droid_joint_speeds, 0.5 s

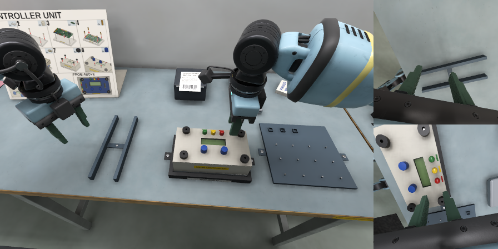R joints 116 26 -85 97 88 -94 -18, 508 -93 928, 1 0 -100, 100 -2 1, 29. L joints 134 61 -109 111 -84 83 -70, 471 319 917, -1 0 -100, 87 -48 -1, 55. Torso joints 392. Base. Head 4 50. Camera 197 6 1291, 64 5 -77, 7 -100 0

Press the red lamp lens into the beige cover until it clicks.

[0.07, 0.57, 0.08, 0.48, 0.15, -0.08, -0.07, 0.65, 0.00, 0.00, 0.00, 0.00, 0.00, 0.00, 0.00, 0.50, -0.001, 0.000, 0.000, 0.000, 0.00, 0.00]
